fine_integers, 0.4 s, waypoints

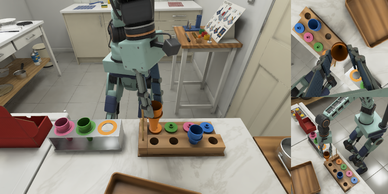R 530 290 239, 6 17 -98, 96 -27 1, 44. Camera 852 359 533, -75 -21 -63, -25 97 -2
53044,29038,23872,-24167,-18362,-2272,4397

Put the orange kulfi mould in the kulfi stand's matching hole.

54203,19511,24887,-24183,-18374,-2233,4215
